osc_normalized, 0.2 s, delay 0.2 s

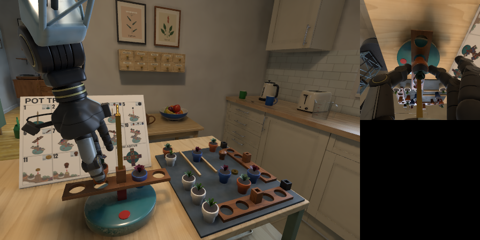R 719 302 145, -1 -21 -98, 97 -24 4, 38, tips 0 -32 176, 30 94 176, 0 29 178, -30 95 176. Camera 285 389 399, 75 -59 -29, -60 -80 5

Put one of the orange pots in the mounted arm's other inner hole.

[0.000, -0.001, -0.003, 0.000, 0.000, 0.000, 0.70, 0.000, 0.000, 0.000, 0.000, 0.000, 0.000, 0.000, 0.000, 0.000, 0.000, 0.000, 0.000]
